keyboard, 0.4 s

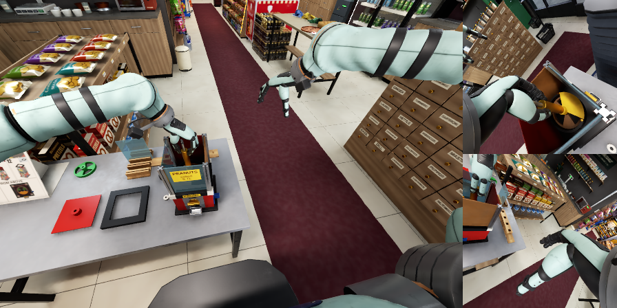R 127 287 438, 0 100 0, -66 0 75, 81, tips 13 -10 103, 18 89 104, 3 90 105. L -138 391 350, -15 99 -2, -98 -15 -10, 13, tips 12 -25 104, 19 -51 106, 3 -51 105. Base. Head -12 45. Camera 669, 1 75 66, 100 -1 0

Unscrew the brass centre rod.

L> a1 w1 q50 x13 index -1 2 -1
